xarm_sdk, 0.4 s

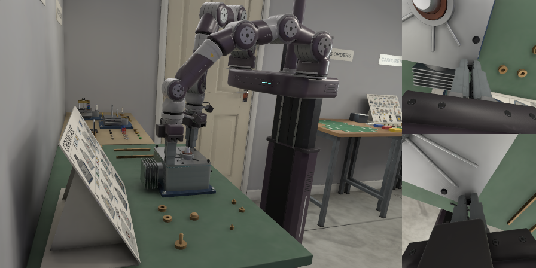R 403 -41 114, 0 0 -100, 38 -92 0, 9. L 578 104 113, 0 0 -100, 22 98 0, 8. Base. Camera 1048 922 426, -57 -79 -23, -82 56 8
right.set_servo_cartesian([403.4, -41.4, 114.0, 179.8, 0.0, 22.4])
right.set_gripper_position(77)
left.set_servo_cartesian([577.7, 104.0, 113.3, -179.8, 0.3, 167.4])
left.set_gripper_position(77)
base.move(0.0, 0.0, 0.0)

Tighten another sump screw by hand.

right.set_servo_cartesian([401.5, -41.1, 114.2, 179.8, 0.2, -29.1])
right.set_gripper_position(4)
left.set_servo_cartesian([577.1, 103.1, 112.1, -180.0, 0.1, 116.2])
left.set_gripper_position(5)
base.move(0.1, 0.1, 0.0)
